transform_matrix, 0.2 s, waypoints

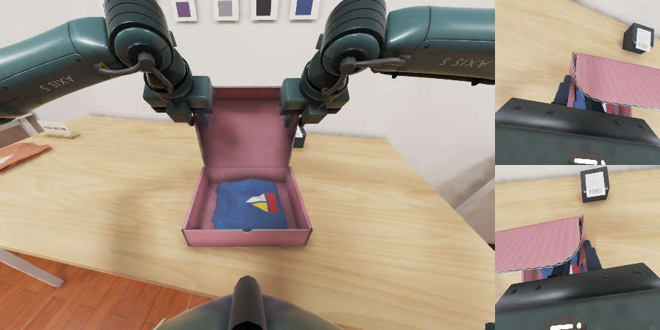R 493 -114 1029, 64 4 -77, 6 -100 0, 26. L 492 117 1032, 64 -3 -77, -4 -100 0, 26. Base. Head 0 38. Camera 116 0 1191, 79 0 -62, 0 -100 0
right matrix: 0.764 0.063 0.642 0.493 0.051 -0.998 0.037 -0.114 0.643 0.004 -0.766 1.029; gripper: 0.026
left matrix: 0.767 -0.041 0.640 0.492 -0.032 -0.999 -0.025 0.117 0.641 -0.001 -0.768 1.032; gripper: 0.026
base: 0.000 0.000 0.000
head: -0.001 0.663

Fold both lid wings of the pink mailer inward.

right matrix: 0.757 0.150 0.636 0.492 0.118 -0.989 0.093 -0.119 0.643 0.004 -0.766 1.028; gripper: 0.030
left matrix: 0.761 -0.128 0.636 0.490 -0.099 -0.992 -0.081 0.121 0.641 -0.001 -0.768 1.032; gripper: 0.030
head: -0.001 0.666
